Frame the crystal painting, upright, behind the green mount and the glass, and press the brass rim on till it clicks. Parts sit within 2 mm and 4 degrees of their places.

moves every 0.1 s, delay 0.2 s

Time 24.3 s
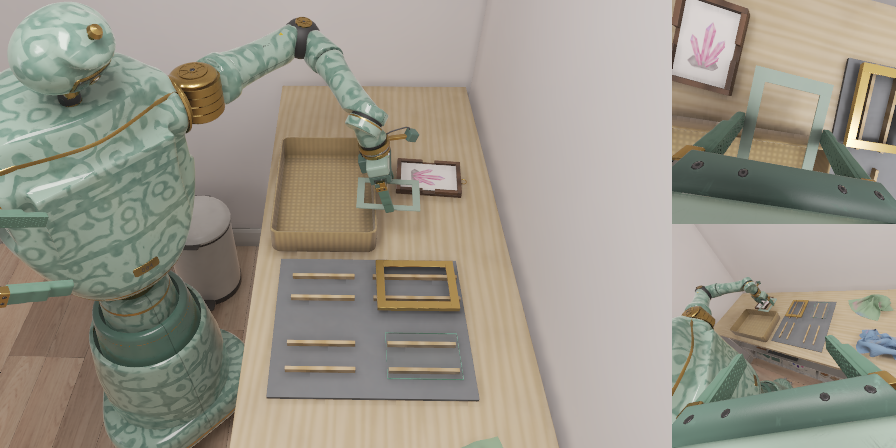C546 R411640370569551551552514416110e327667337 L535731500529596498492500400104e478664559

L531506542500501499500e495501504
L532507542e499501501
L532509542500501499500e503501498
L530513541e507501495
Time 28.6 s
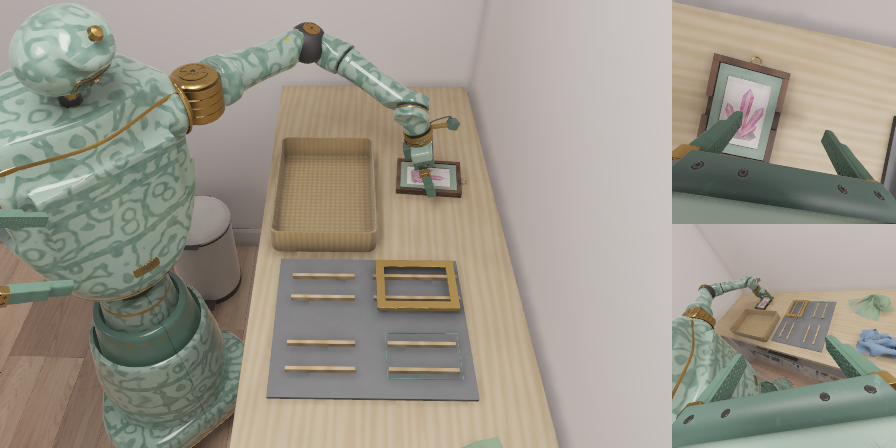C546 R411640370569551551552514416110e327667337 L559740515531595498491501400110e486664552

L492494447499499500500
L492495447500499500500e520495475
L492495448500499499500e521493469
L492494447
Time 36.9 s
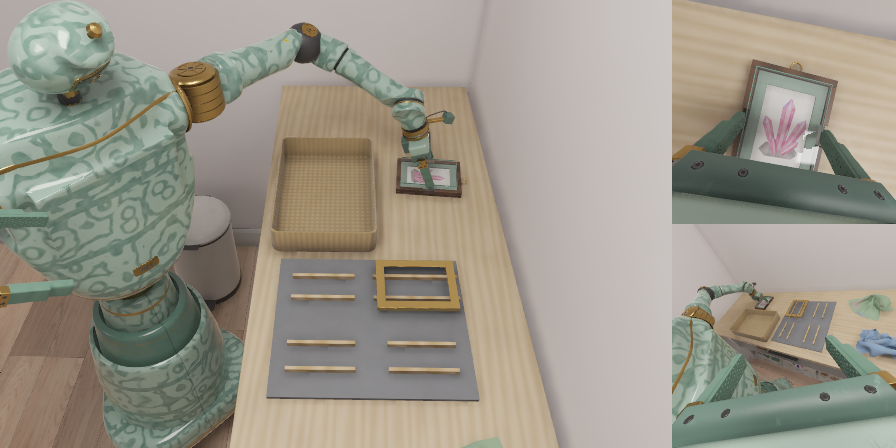C546 R411639370569551551552514416110e327667337 L563750537534594498489502401104e481666557

L499504500
L500504500
L500503500
hold
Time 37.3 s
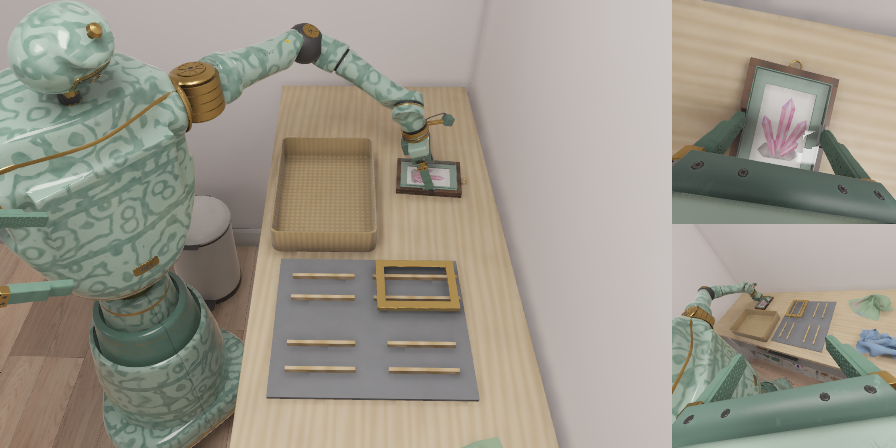C546 R411639370569551551552514416110e327667337 L563751537534594498489502401104e482666556

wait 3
L500500501
hold
hold
L499500501500500500510
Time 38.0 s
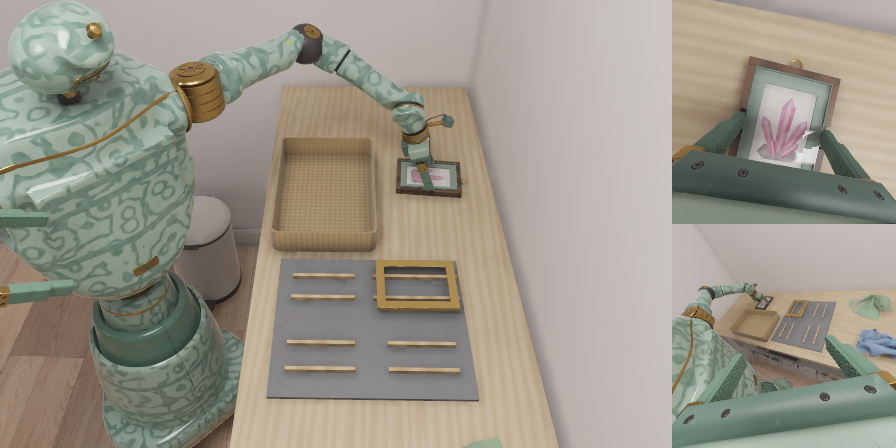C546 R411639370569551551552514416110e327667337 L563752537534594498489502401104e482666556

hold
hold
L500499500
L500498500
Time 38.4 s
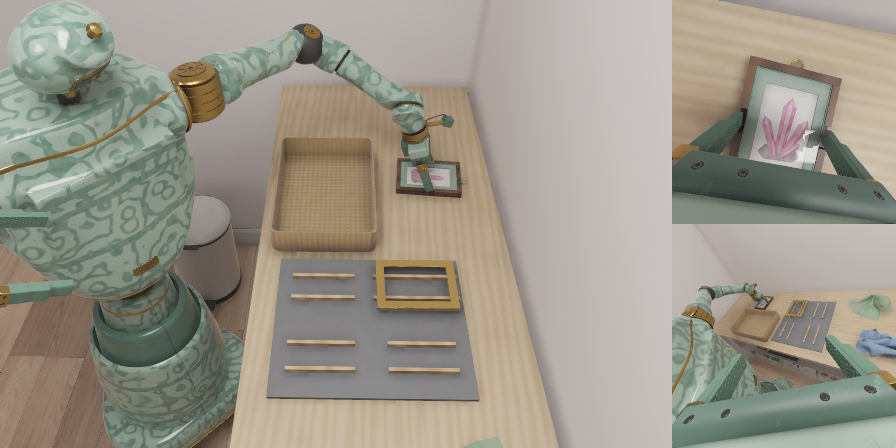C546 R411640370569551551552514416110e327667337 L563752537534594498489502401110e482666556

L500491500
L499483497
L496480483
L493481467500499500500
L491483456
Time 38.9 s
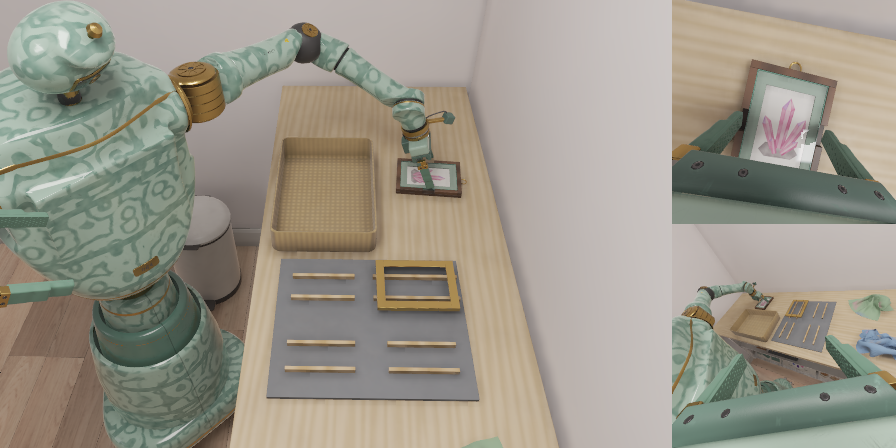C546 R411639370569551551552514416110e327667337 L562746535535594498489502401110e480665558

L490486451499498501500
L490489449
L491490449500499501500
L490491449500499501500
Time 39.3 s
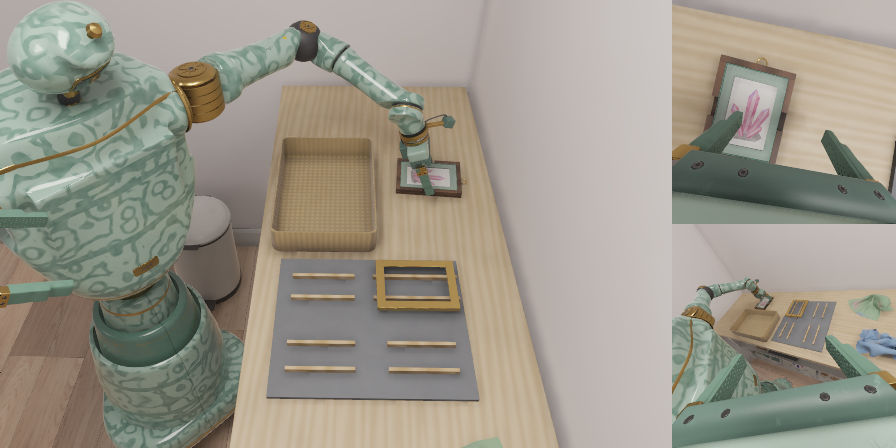C546 R411639370569551551552514416110e327667337 L558740514534594498491501400110e483664555

L490491448
L490491448500499500500
L490491449500498500500
L490492449
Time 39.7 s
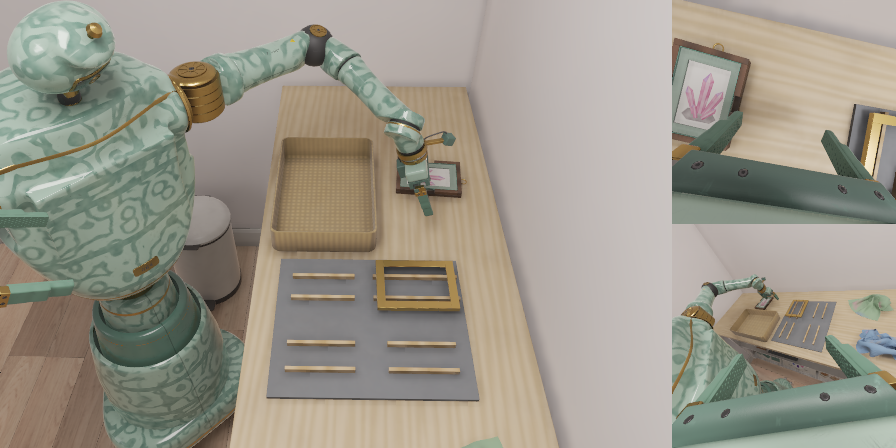C546 R411640370569551551552514416110e327667337 L555737495534594498492501400110e491663546

L490492449499499501500
L490492449499499501500e519494466
Re498498500 L490492449
L490491449500499500500
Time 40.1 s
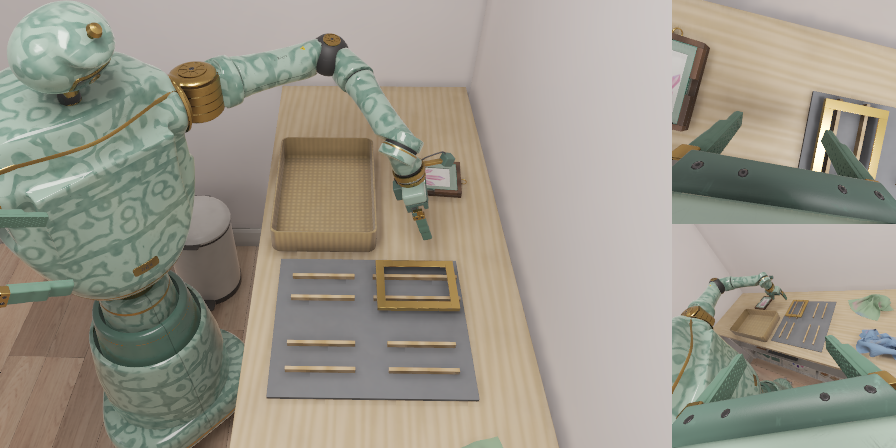C546 R411640370569551551552514416110e327667337 L550733470533594499495501400110e500662533

L489493449
L489494450499498501500
L490495451
L492499459500499500500
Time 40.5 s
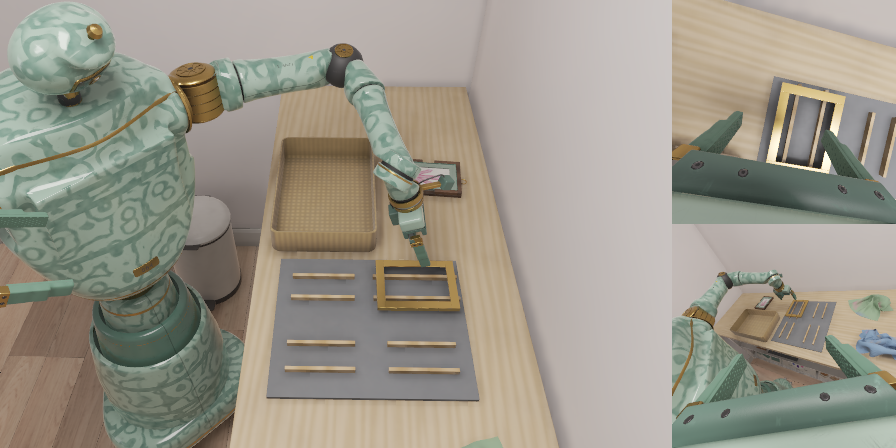C546 R411639370569551551552514416110e327667337 L546730448533594499497500400110e506660515

L494502470
L496502485
hold
L500500500
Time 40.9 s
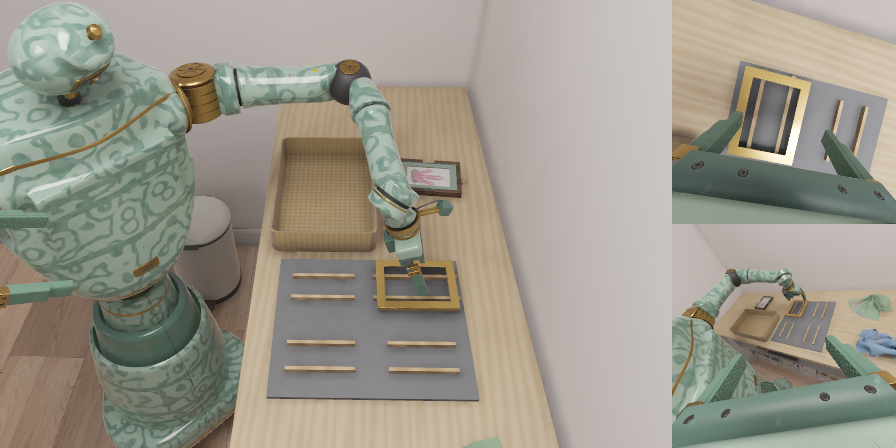C546 R411640370569551551552514416110e327667337 L544730435533594500498501400110e507660503

hold
L500501499500500500460
L501511496500500500460
L503522491500500500460
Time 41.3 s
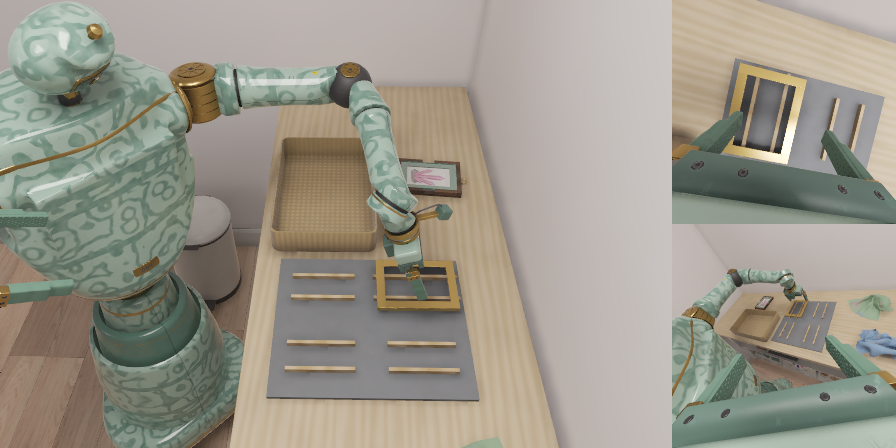C546 R411640370569551551552514416110e327667337 L544731435533594500498500400110e508660503

L504528488500501500460
L503528487500501499468
L501523492
L501516497
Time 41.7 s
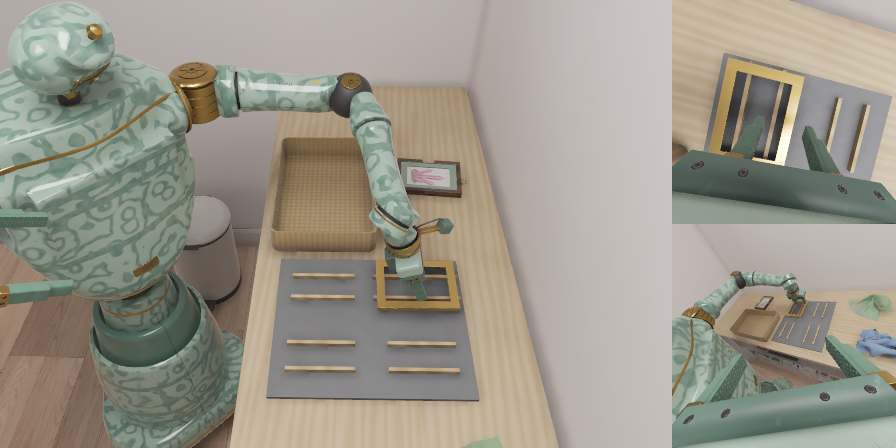C546 R411640370569551551552514416110e327667337 L545742430533594500497501400036e507666496

L500513500
L500512500
L499508500
hold
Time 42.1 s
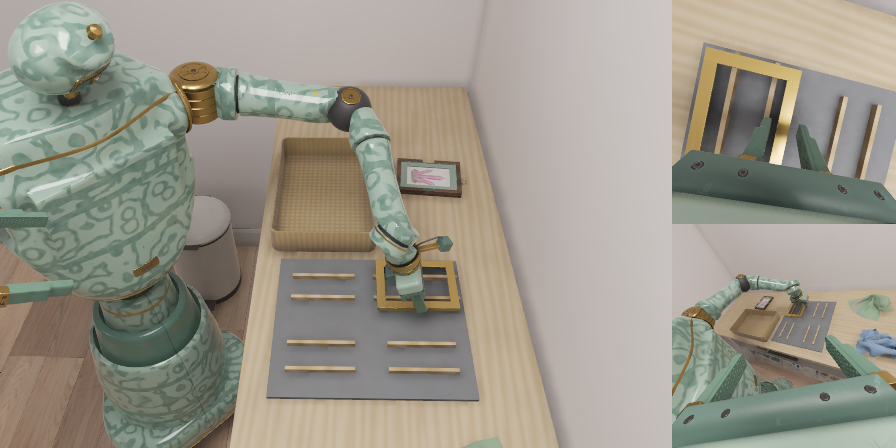C546 R411639370569551551552514416110e327667337 L545748429534594500497501400036e507670494

hold
hold
hold
L500500501500500500474
hold
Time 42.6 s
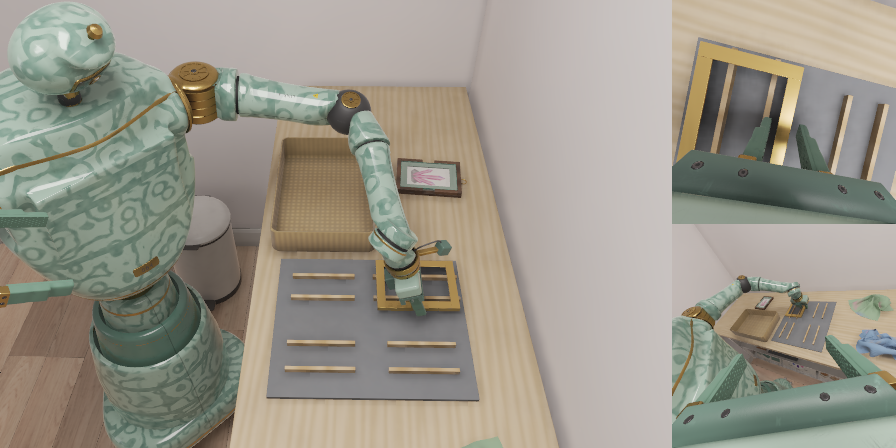C546 R411640370569551551552514416110e327667337 L545749429534594500497500400036e507670494

L500499500
L500499500
L500498500
L499492500
L500483502
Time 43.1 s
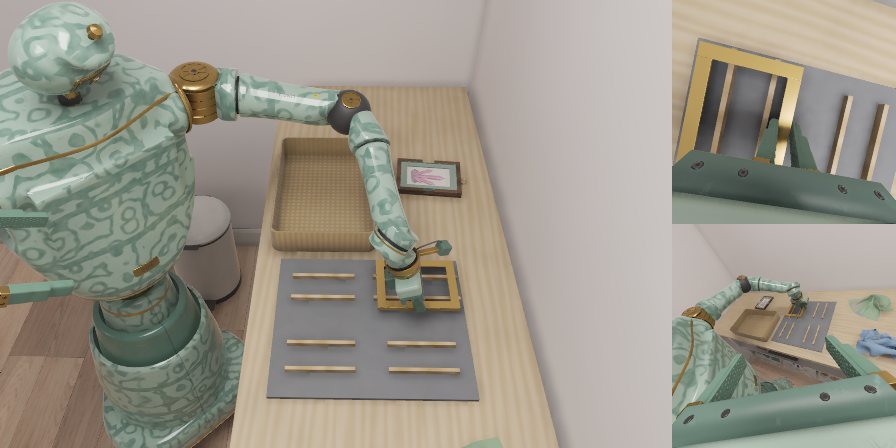C546 R411640370569551551552514416110e327667337 L545749429534594500497500400017e507670494

L501471508
L503463517500501501500
L506465531
L509474543500501500500
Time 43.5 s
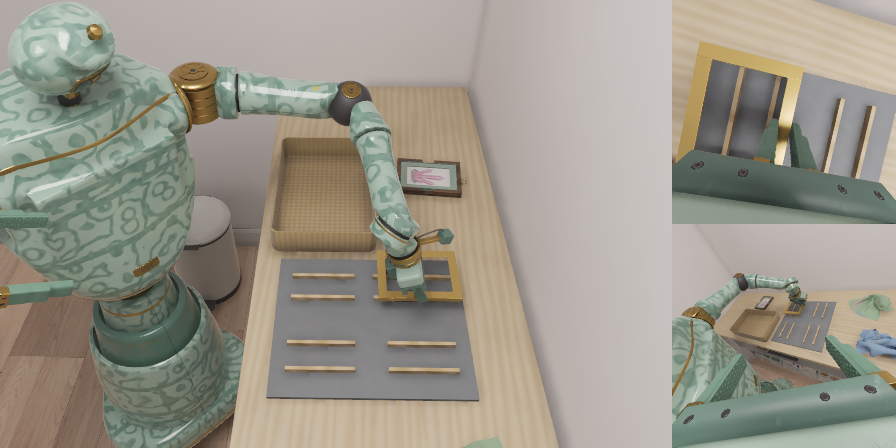C546 R411640370569551551552514416110e327667337 L546738432534594499497500400017e508664499

L511485550500502500500
L511492553
L511497553500501500500
L511500553
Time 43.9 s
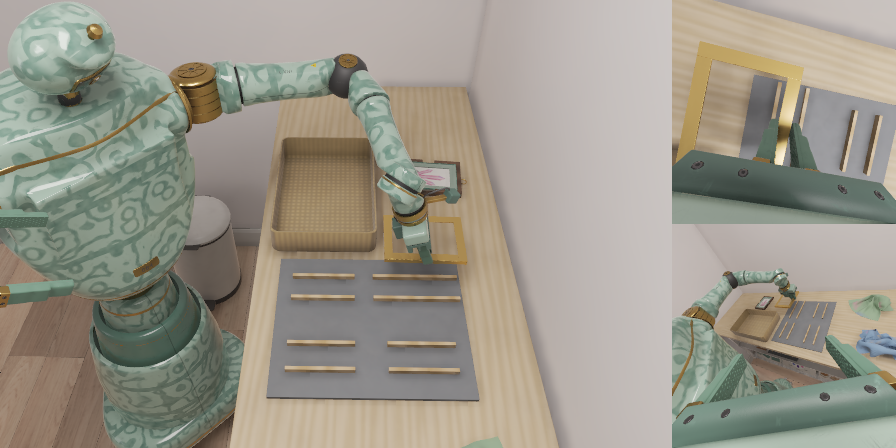C546 R411640370569551551552514416110e327667337 L551730455533594498494500400017e505661519

L511503554501501500500
L512505553
L511507553500501500500
L511508553500501500500
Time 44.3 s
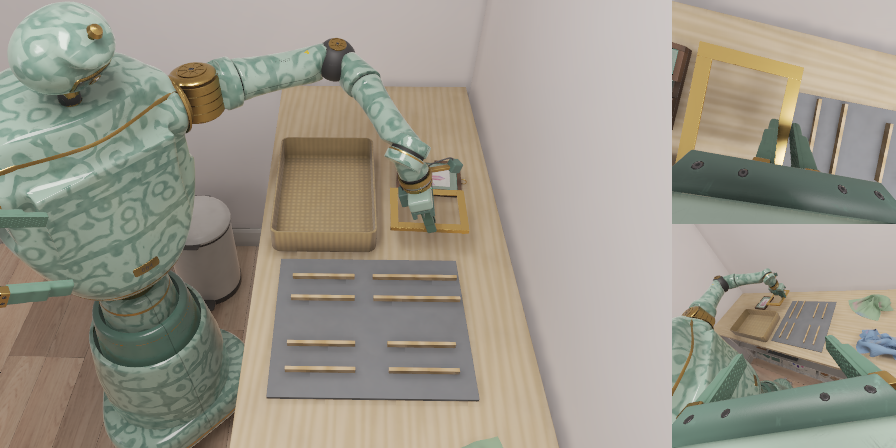C546 R411639370569551551552514416110e327667337 L556732478533594498493500400017e498662535

L511508553500501500500
L511508552501501500500
L511509552501501499500
L511510552500501499500
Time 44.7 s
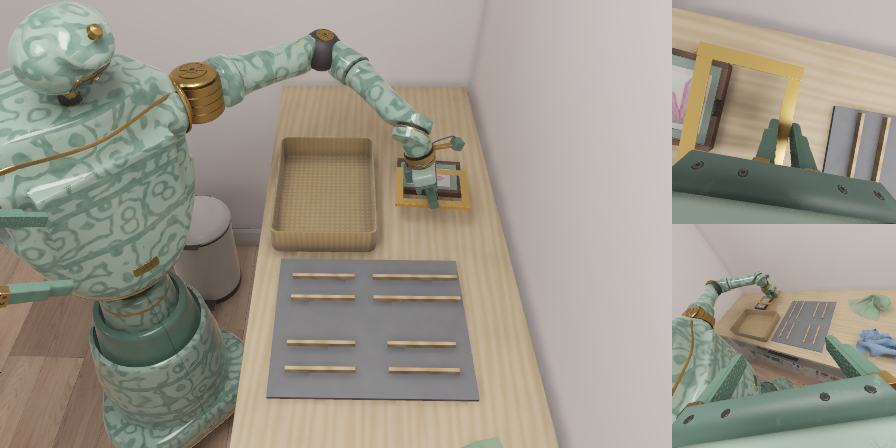C546 R411639370569551551552514416110e327667337 L560736500533595497491500400017e491664547

L511512551500501500500
L510514548500501500500
L507516535
L504516521
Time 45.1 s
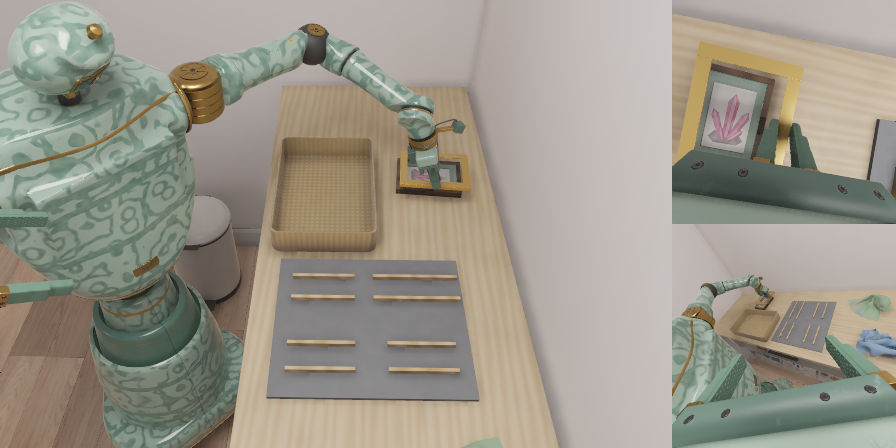C546 R411639370569551551552514416110e327667337 L565742521532595496489500401017e486664552

L502510509
hold
hold
L499499500
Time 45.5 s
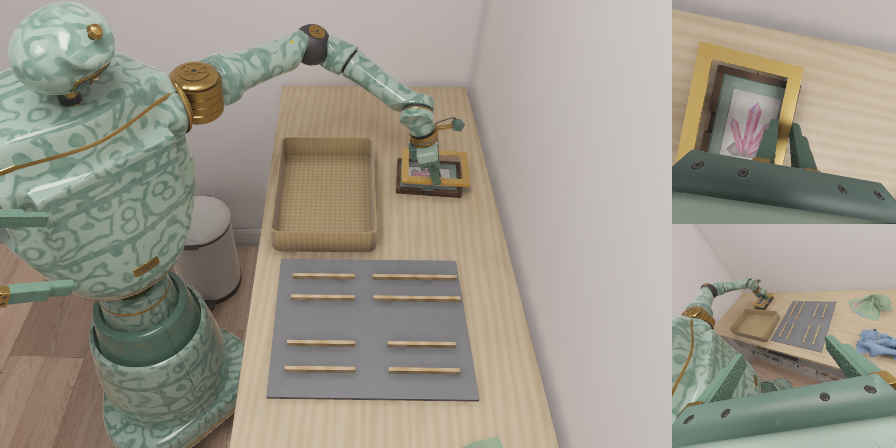C546 R411639370569551551552514416110e327667337 L565746525533594496489500401017e486664552

L498500499500501500500
L492503497
L487506495
L490507496
L496508499
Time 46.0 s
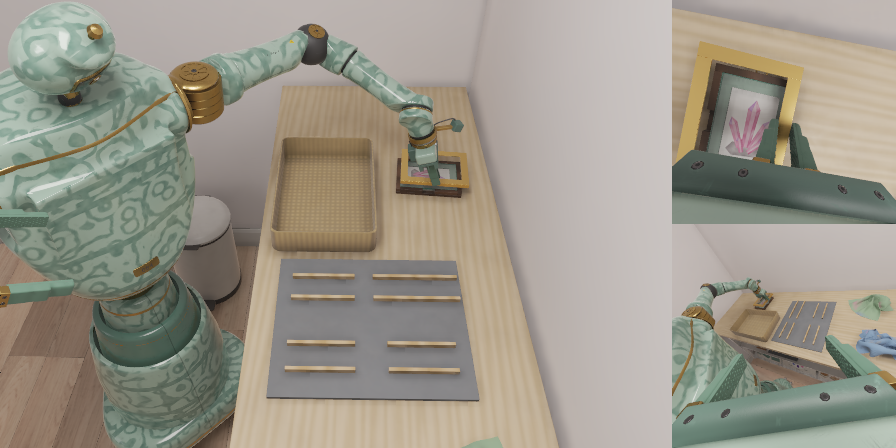C546 R411640370569551551552514416110e327667337 L563747524533594496488500401017e485664553

L499508500
L500506500
hold
hold
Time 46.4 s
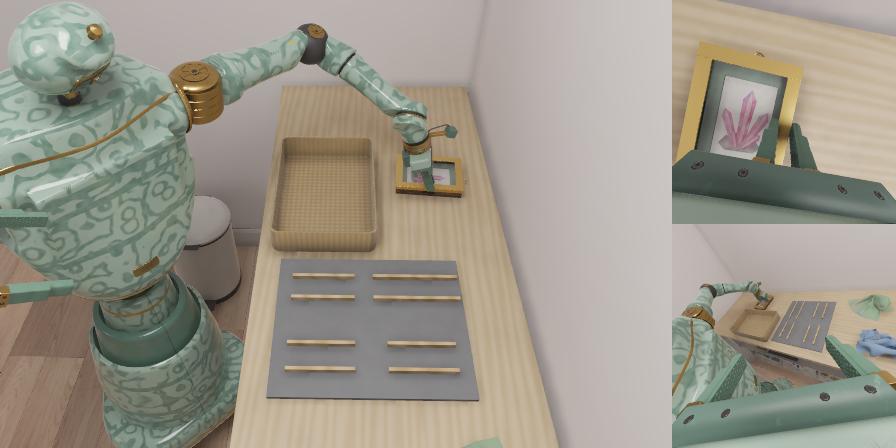C546 R411640370569551551552514416110e327667337 L561751523532595496488500401017e486664553

hold
L500500501500500500540
L500500501500500500540
L499500500500500500540
L499499500500500500540
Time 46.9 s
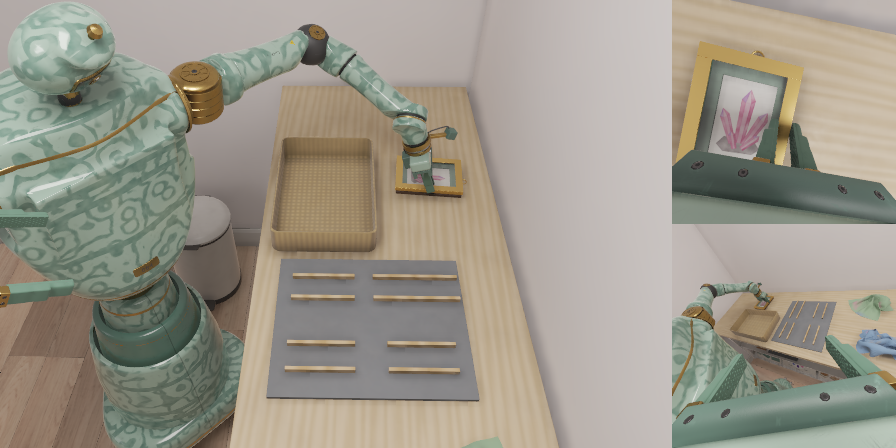C546 R411639370569551551552514416110e327667337 L562751523532595496488499401035e486664552

L500499500501500500540
L500500500500500500521
L500500500
hold
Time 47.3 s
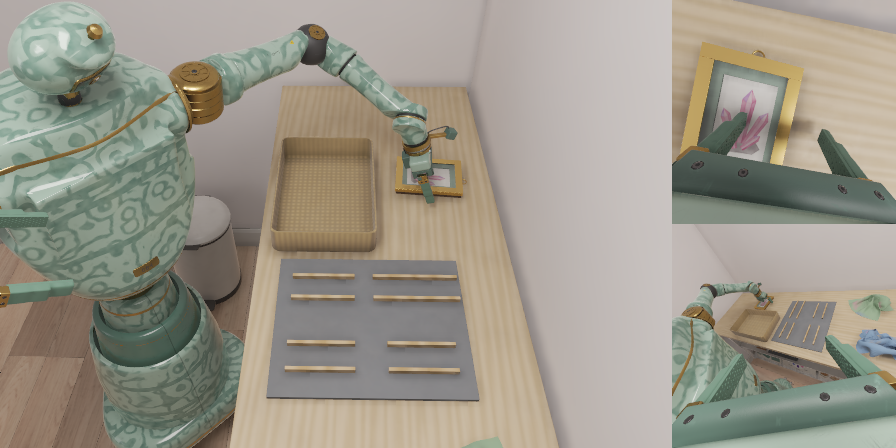C546 R411640370569551551552514416110e327667337 L561751523532595496488500401110e486664552

L500495500
L499488500
L501486510
L504491527
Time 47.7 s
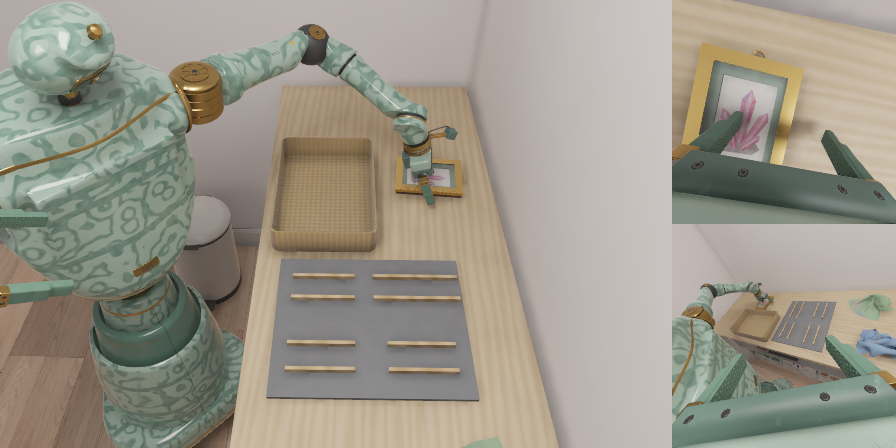C546 R411640370569551551552514416110e327667337 L562750523532595496488500401110e485664553

L506499534501500500500
L505505532
L503506520
L501503509
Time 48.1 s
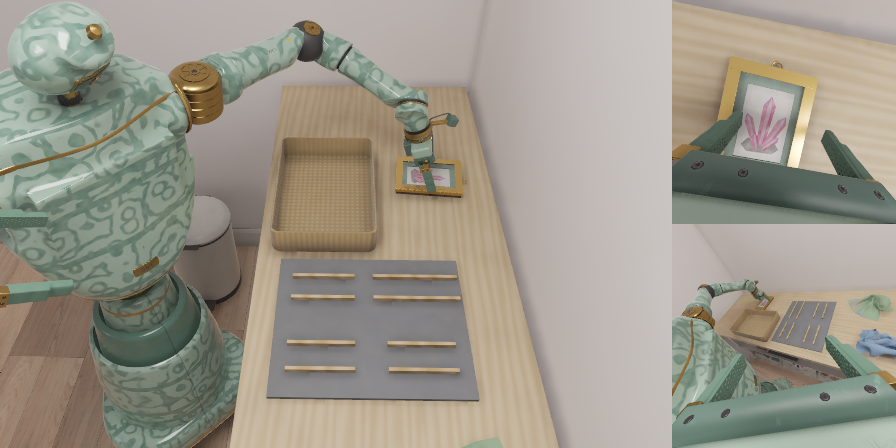C546 R411639370569551551552514416110e327667337 L563748535532595497488500401110e483664555

L500500502
hold
hold
L500501500
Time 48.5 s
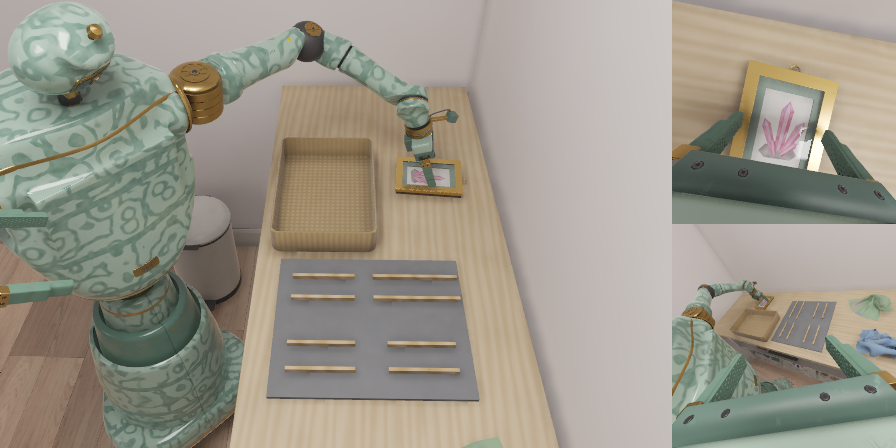C546 R411639370569551551552514416110e327667337 L564749537532595497488501401110e483664555

L500504500
L500506500
L500507500
L500506500
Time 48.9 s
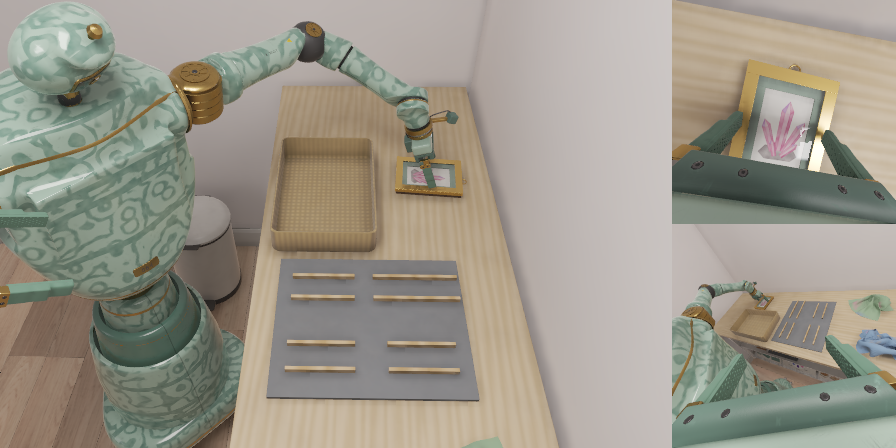C546 R411639370569551551552514416110e327667337 L564751537532595497488501401110e484664554

L499508500
L499510500
L499512500
L499513500
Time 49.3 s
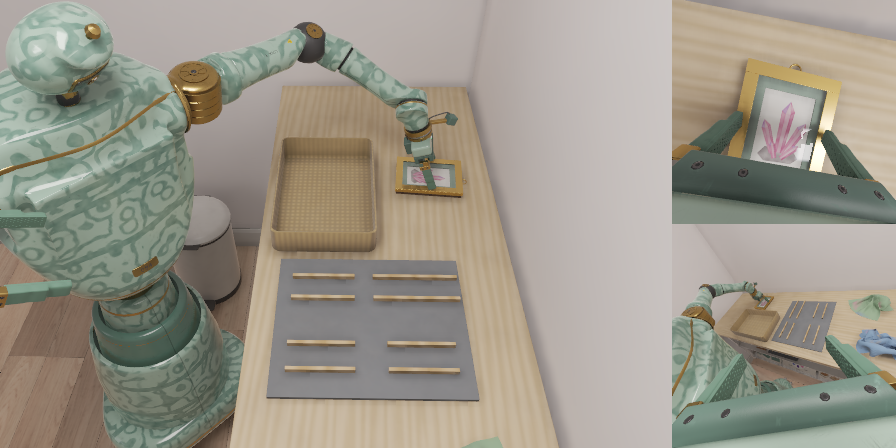C546 R410639370569551551552514416110e327667337 L564751537533594497488501401110e484664554

L500514500
hold
hold
hold
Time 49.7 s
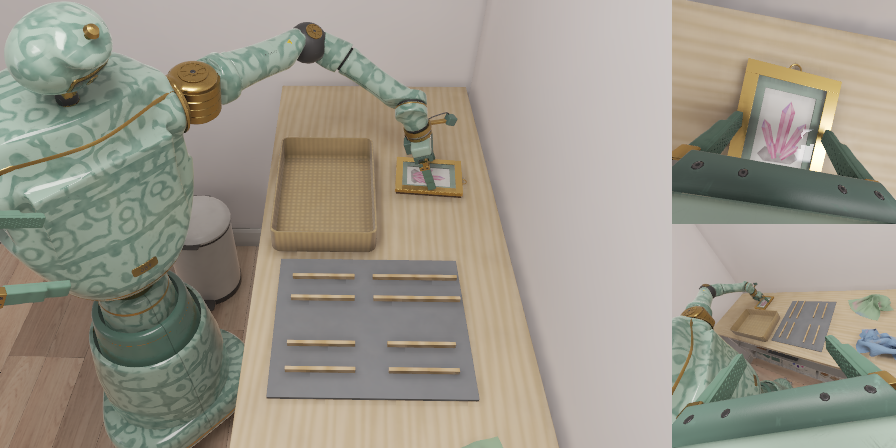C546 R410640370569550551552514416110e327667337 L564751537534594497488501401110e485664554

L501498501
L499491500
L497475499
L493459498
L487454497
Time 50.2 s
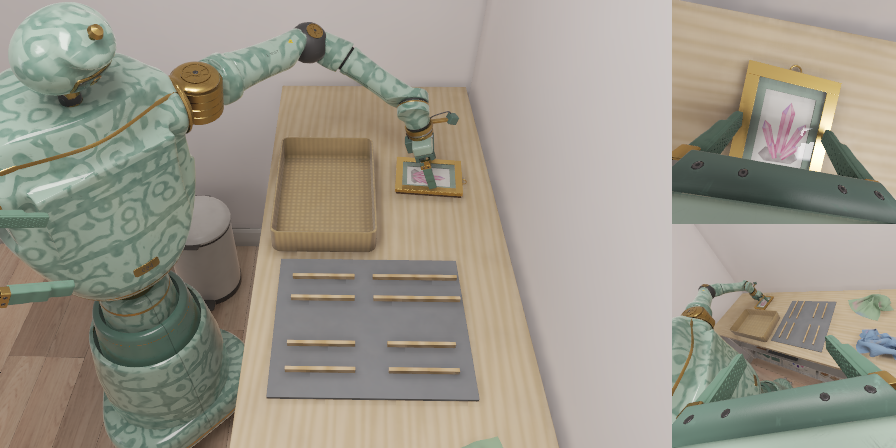C546 R412640370569551551552514416110e327667337 L564746537532595497488501401110e482663556

L482457495
L477460494
L474463493e478495515
L477471493
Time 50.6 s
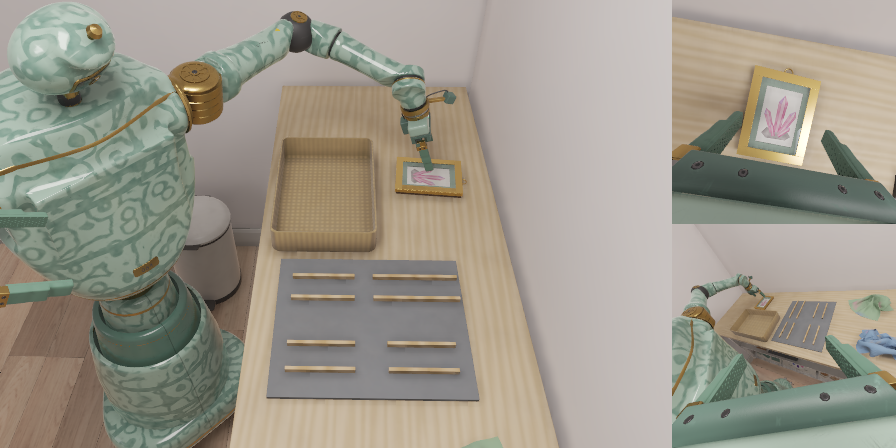C546 R411639370569551551552514416110e327667337 L558730536533594497488501401110e473659563

L483479495
L491490498
L497497499
hold
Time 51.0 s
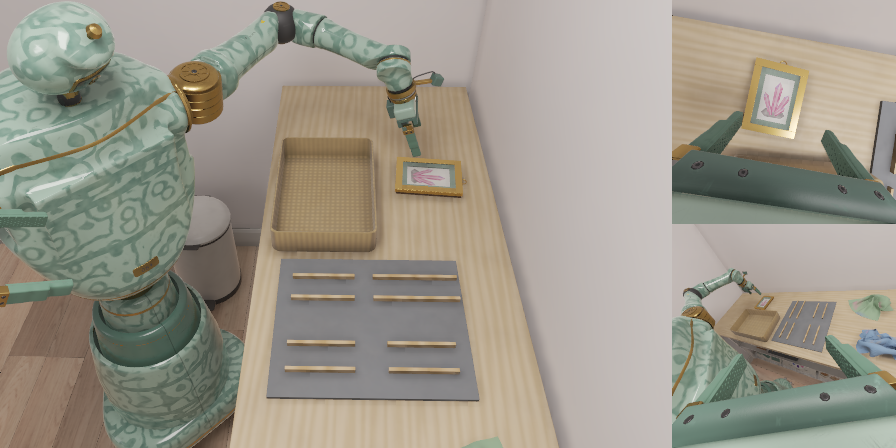C546 R411639370569551551552514416110e327667337 L550718533533594497489501401110e467658567

hold
hold
hold
hold
